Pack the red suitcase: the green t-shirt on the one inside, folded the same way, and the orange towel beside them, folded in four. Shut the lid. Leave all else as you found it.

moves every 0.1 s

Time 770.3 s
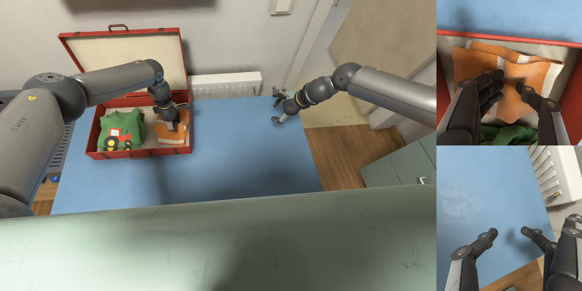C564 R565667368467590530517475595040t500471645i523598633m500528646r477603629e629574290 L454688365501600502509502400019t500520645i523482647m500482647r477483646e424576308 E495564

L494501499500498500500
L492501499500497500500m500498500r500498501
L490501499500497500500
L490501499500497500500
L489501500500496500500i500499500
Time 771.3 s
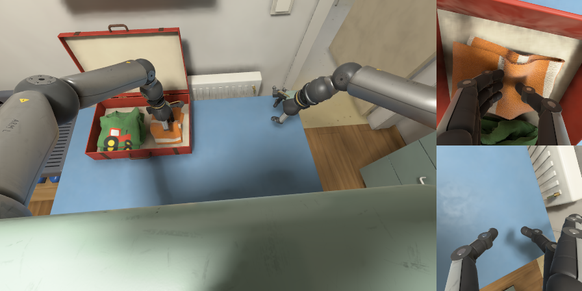C564 R565667368467590530517475595040t500471645i523598633m500528646r477603629e629574290 L447688366501600502519502402021t500520644i523482647m500481647r477481647e420576307 E495564

hold
Lr500501499
Li500501500m500501500r500502500
Lt500496499i500503499m500504499r500504499
L498498498t500492498i500505499m500506498r500506499
L498493498t500491497i500505498m500506498r500506498
L500487498499501501500t500494498i500504499r500504499
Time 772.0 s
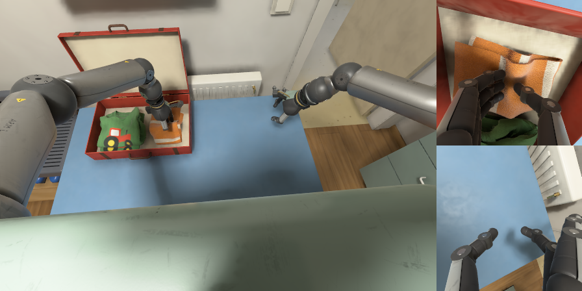C564 R565667368467590530517475595040t500471645i523598633m500528646r477603629e629574290 L446687366501600502519502402013t500516643i523485646m500485646r477485646e419576307 E495564

L502484499499502502500t500498500i500502500m500502500
L506484500500502503500t500501501r500500501
L511486501500503504500t500506503i500495502m500495502r500495502
L515489501499503504500t500506502i500495501m500495501r500495501
L516493502499503504500t500505502
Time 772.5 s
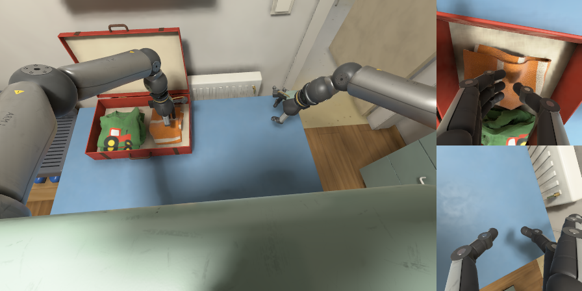C564 R565667368468590530517475595040t500471645i523598633m500528646r477603629e629574290 L450680367496600502515502401013t500516644i523485646m500485646r477485646e423572309 E495564

L513496501
L507498499500501501500
hold
hold
hold
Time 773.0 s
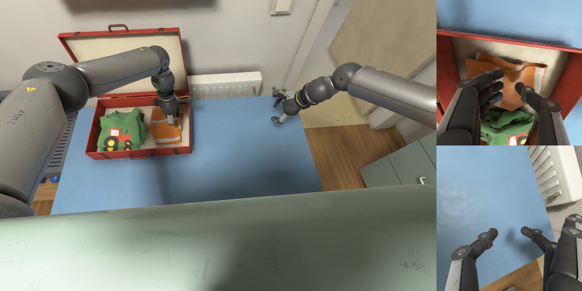C564 R565667367468590530517475595040t500471645i523598633m500528646r477603629e629574290 L455679367493600501512502401019t500519645i523482647m500482647r477482646e427572310 E495564

L499499499
Lt500501500i500499500m500499500r500499500
L498498498500502500500t500505500i500496500m500495500r500496500
L495497497500505500500t500506500i500494500m500494500r500494500
L493497496500508499500
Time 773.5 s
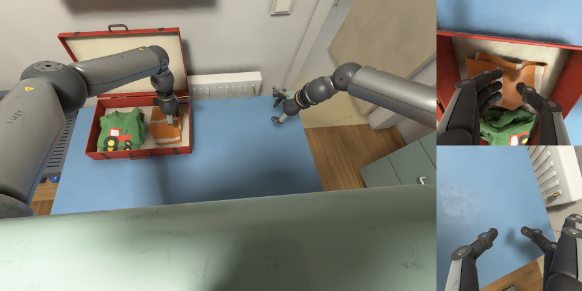C564 R565667367467590530517475595040t500471645i523598633m500528646r477603629e629574290 L454678367492600501509502400026t500522645i523479647m500479647r477479646e426571310 E495564

L492497495500510499500e493493501
L491496495500511499500t500502500e492493501
L492496495499511499500
L491498494499512499500
L491498494500513499500
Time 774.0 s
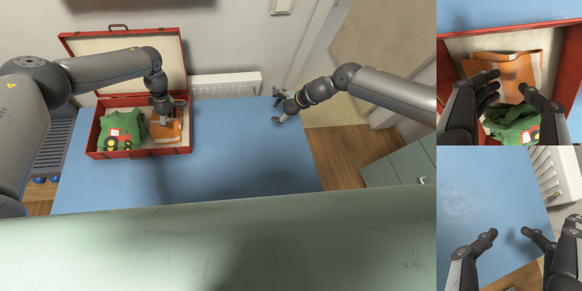C564 R565667367467590530517475595040t500471645i523598633m500528646r477603629e629574290 L450677365494600501490501400031t500525645i523476647m500476647r477476646e420568310 E495564

L489498493500514499500
L489498493499515499500
L489499493499515499500
L489499493499515499500
L489499492500516499500
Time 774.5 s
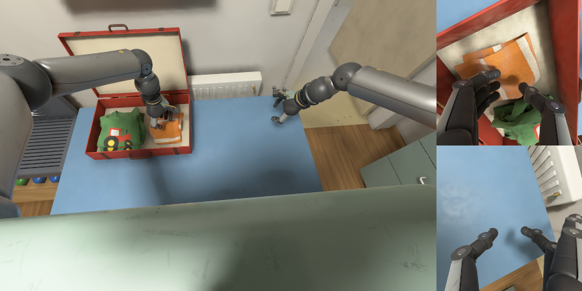C564 R565666368467590530517475595040t500471645i523598633m500528646r477603629e629574290 L444677362496600501461500408032t500526645i523476647m500476647r477476646e413565308 E495564

L490500492500516499500
L489502492499515499500
L489503492499515499500e495495498
L490503492499515499500
L491504492500514499500
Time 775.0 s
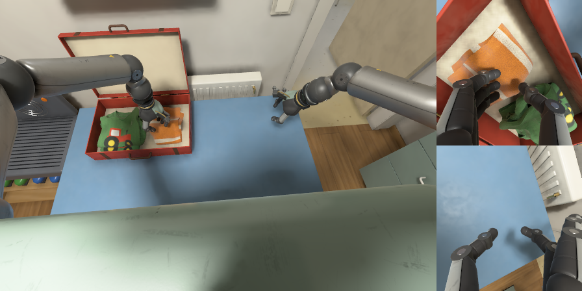C564 R565667368468590530517475595040t500471645i523598633m500528646r477603629e629574290 L439679358498600501436500423032t500526645i523476647m500476647r477476646e408563306 E495564

L491505492500513500500
L491505492500512500500
L492504494499511499500
L493504494499510499500
L494504494500509500500
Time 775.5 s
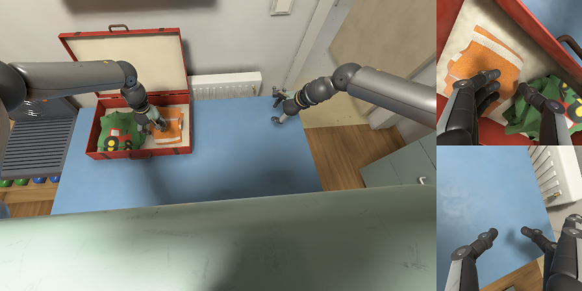C564 R565667368468590530517475595040t500471645i523598633m500528646r477603629e629574290 L435681355500600500421500439032t500526645i523476647m500476647r477476646e405563304 E495564

L495504494500508500500
L497502496500505499500
hold
hold
hold
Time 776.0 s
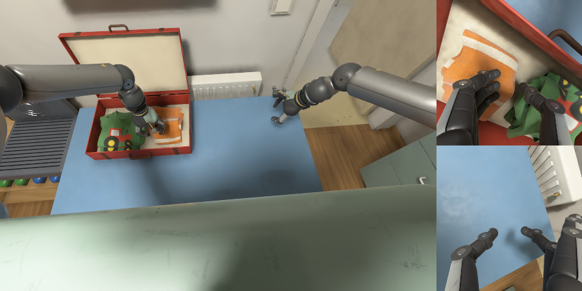C564 R565667368468590530517475595040t500471645i523598633m500528646r477603629e629574290 L434683353500600500416500445032t500526645i523476647m500476647r477476646e404563303 E495564

L500503499
L500506499
L499508499
L499509499
L499511499
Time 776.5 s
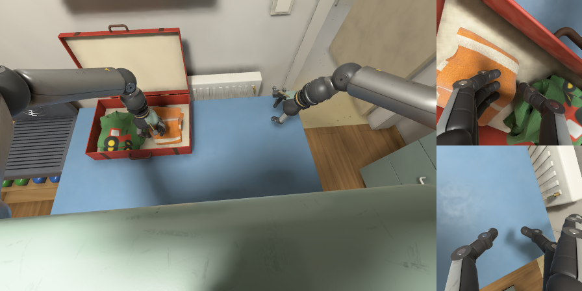C564 R565667368468590530517475595040t500471645i523598633m500528646r477603629e629574290 L434687353500600500416500445032t500526645i523476647m500476647r477476646e405565304 E495564

L500512499
L500511499
L500511498
L499511499
L498510498m500499500r500499501
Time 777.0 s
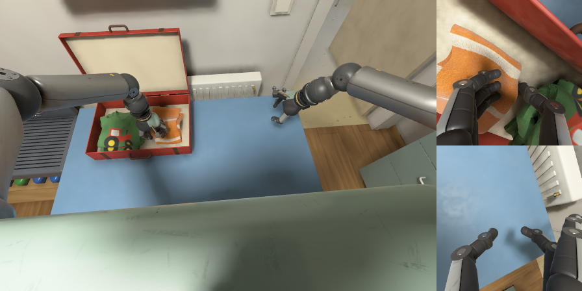C564 R565667368467590530517474595040t500471645i523598633m500528646r477603629e629574290 L434691355501600501416501445030t500526645i523477646m500478646r477478645e407569304 E495564

L498509497r500498502
Li500498501m500497501r500497503
L497508497m500496502r500496503
Li500497501m500495502
Lr500495504
Li500496501m500494502r500494504
hold
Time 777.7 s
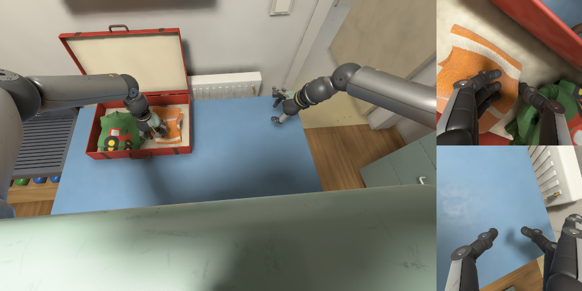C564 R564667368467590530517475595040t500471645i523598633m500528646r477603629e629574291 L434691355501600502416502446030t500526645i523477646m500478646r477478645e406569304 E495564

L497508497499500499500m500494502r500493504
L497507497503500494500i500496501m500493502e489502494
L498506497505500490500r500493504
L498505498503499493500m500493502r500492504
Lr500492503
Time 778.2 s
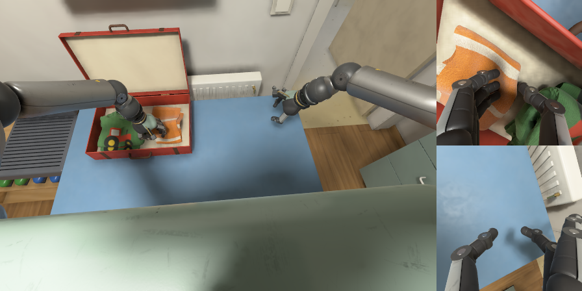C564 R565667368468590530517474595040t500471645i523598633m500528646r477603629e629574291 L434691354511599509417514446033t500526645i523475647m500475647r477477647e399568300 E495564

Lr500492502
Li500499500
hold
Li500500501m500497501
Li500501500r500492502
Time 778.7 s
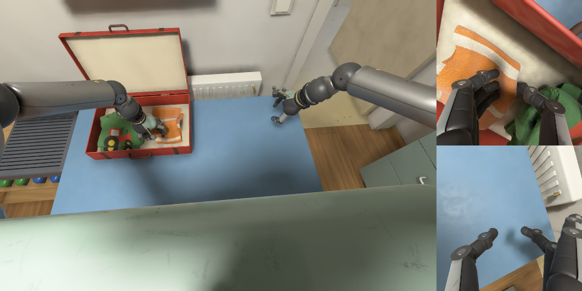C564 R565667368467590530517475595040t500471645i523598633m500528646r477603629e629574291 L434691354511599509417514446034t500526645i523474647m500474647r477477647e399568300 E495564

Lt500497500i500503500m500502500r500501501
L501504499t500495500i500506500m500506500r500505500
Lt500495500i500506500m500507500r500505500
Lt500495500i500506500m500506500r500505500
Lt500495499i500507499m500507499r500504500
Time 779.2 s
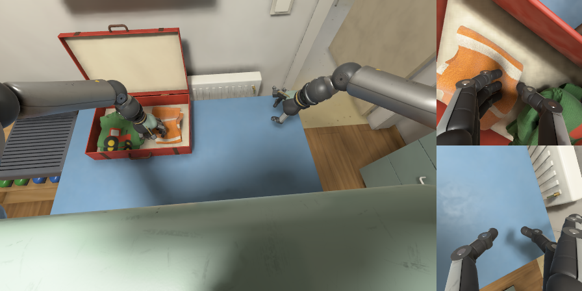C564 R564667368467590530517475595040t500471645i523598633m500528646r477603629e629574290 L434691355512599509417515446024t500521645i523480647m500480647r477481646e399568299 E495564

L498504497t500494499i500507499m500507499r500504500
Lt500495500i500506500r500499501
Lt500495500i500506499m500506499
Lt500495500i500506499m500506499
Lt500495500i500507500
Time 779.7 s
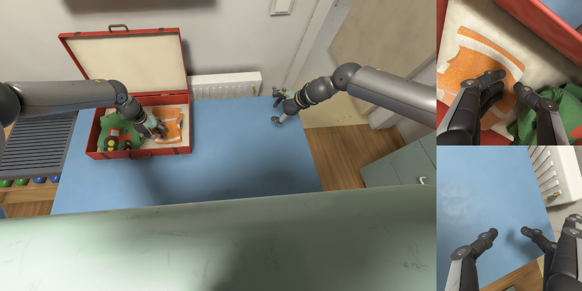C564 R565667368467590530517475595040t500471645i523598633m500528646r477603629e629574290 L434691355512599509417515446015t500516645i523486647m500484647r477482646e399568300 E495564

Lt500494500i500506500m500502500
Lt500494499i500507499
Lt500493499i500509498m500501499
Lt500497499i500505498m500503499
Lt500491496i500507497m500507498r500504499
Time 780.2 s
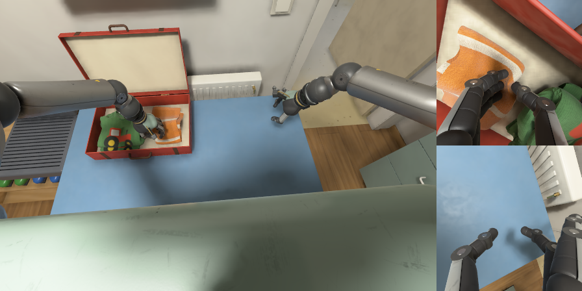C564 R565667368467590530517475595040t500471645i523598633m500528646r477603629e629574290 L434691355512599509417515446011t500513646i523489648m500483647r477481646e399568300 E495564

Lt500485493i500510496m500511497r500507498
Lt500482491i500512495m500512496r500509497
Lr500508498
Lt500486493
hold
L497503496
L499498497498500501500
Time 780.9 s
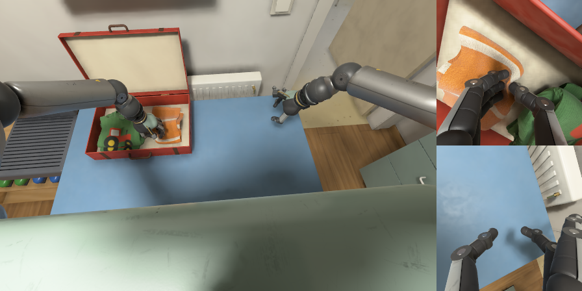C564 R565667368467590530517475595040t500471645i523598633m500528646r477603629e629574290 L435691355512599509417515446006t500508644i523491647m500485647r477483645e399568300 E495564

L501492499498500502500
L504488500498500503500
L506484501498500503500
L507480502497500503500
L507478503498500503500
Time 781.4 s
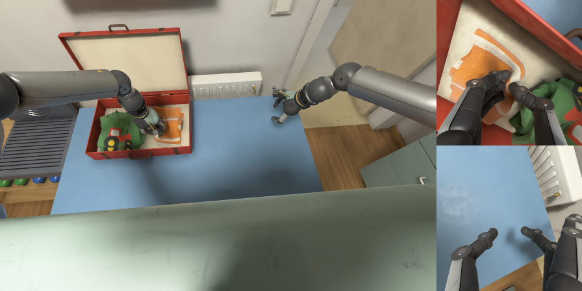C564 R565667368468590530517475595040t500471645i523598633m500528646r477603629e629574290 L437684355507600505417509445005t500508644i523493646m500485647r477486645e401564302 E495564

L508478503498499503500
L508477504498498502500
L509475505499498502500e510486509
L509474506499498502500e510483507
L509473506499498502500
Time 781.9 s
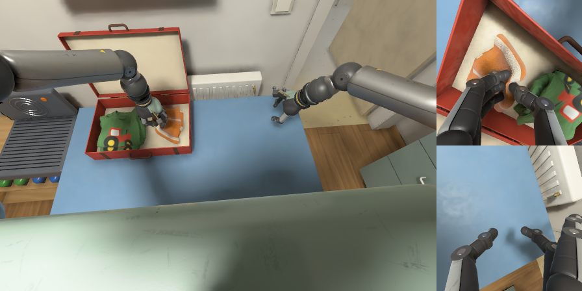C564 R565666368468590530517475595040t500471645i523598633m500528646r477603629e629574290 L442671358503600503418504443005t500508644i523493646m500485647r477486645e405556305 E495564

L508473505498497502500
L507473503498497502500
L506472502
L506472500499497501500
L505472498499496501500
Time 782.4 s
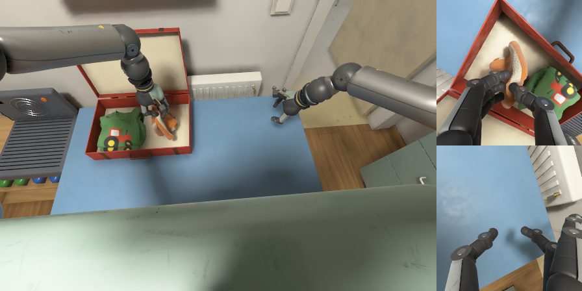C564 R565667367467590530517475595040t500471645i523598633m500528646r477603629e629574290 L445658360500600501420501440005t500508644i523493646m500485647r477486645e407549307 E495564

L504473498500496500500
L503473499500496500500
L503475498500496500500e500486500
L503476498500497500500e501486500
L503477498500497500500e502487500
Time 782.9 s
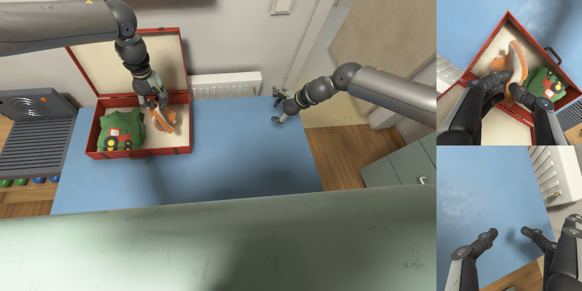C564 R565666367467590530517475595040t500471645i523598633m500528646r477603629e629574290 L448644360500600500425500434005t500508644i523494646m500485647r477486645e406541306 E495564

L503478498500497500500
L502480498500497500500
L500482498500497500500e503487500
L500484498e504485500
L500487498500499500500e503489500
